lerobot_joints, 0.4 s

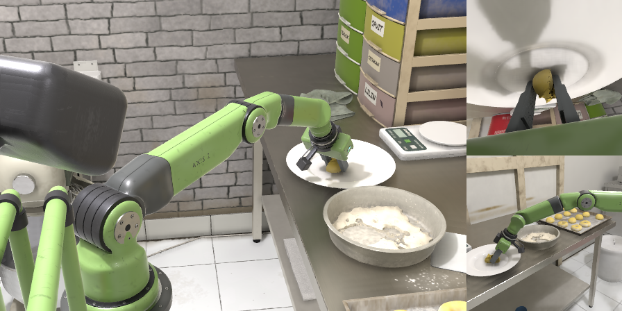R joints -46 80 32 -10 38 -10, 503 525 843, 40 42 -82, -72 69 0, 31. Camera 106 -709 1538, 10 88 -46, 99 -11 -1
{"j1.pos": -46.2, "j2.pos": 80.1, "j3.pos": 31.7, "j4.pos": -9.9, "j5.pos": 38.2, "j6.pos": -9.7, "grip.pos": 29}

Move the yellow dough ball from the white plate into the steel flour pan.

{"j1.pos": -46.2, "j2.pos": 80.1, "j3.pos": 31.6, "j4.pos": -9.9, "j5.pos": 38.3, "j6.pos": -9.7, "grip.pos": 23}
